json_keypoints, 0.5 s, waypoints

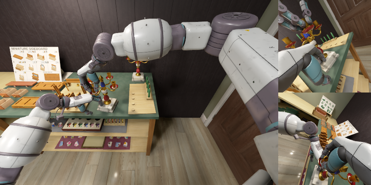R 732 11 224, 0 1 -100, 67 74 0, 11, tips 18 42 152, 35 70 154, 8 77 154. L 769 40 42, 13 -34 -93, -30 88 -36, 61, tips 22 -17 153, 30 -99 154, 6 -99 154. Base. Head -24 40. Camera 215 -35 568, 71 -32 -63, -41 -91 0
{"right": {"points": [732.1, 10.3, 344.0, 721.5, -0.7, 223.9, 742.4, 22.6, 224.0], "thumb": [17.6, 41.8, 152.4], "index": [34.6, 70.4, 153.8], "middle": [7.7, 76.5, 154.4]}, "left": {"points": [753.8, 81.1, 154.2, 757.4, 76.2, 27.7, 781.4, 4.6, 57.0], "thumb": [21.5, -17.3, 153.2], "index": [29.7, -98.6, 154.1], "middle": [5.5, -98.9, 154.2]}, "base": [0.0, 0.0, 0.000], "head": [-0.422, 0.690]}

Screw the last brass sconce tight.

{"right": {"points": [736.8, 8.7, 347.7, 723.8, -4.7, 227.7, 748.9, 22.8, 227.7], "thumb": [18.0, 37.6, 152.9], "index": [34.3, 75.5, 154.3], "middle": [7.8, 80.7, 154.6]}, "left": {"points": [756.8, 77.9, 139.6, 758.8, 70.4, 15.4, 778.9, 11.1, 36.9], "thumb": [21.5, -16.7, 153.2], "index": [29.7, -98.7, 154.9], "middle": [6.2, -89.8, 155.2]}, "base": [-0.4, -0.2, 0.000]}
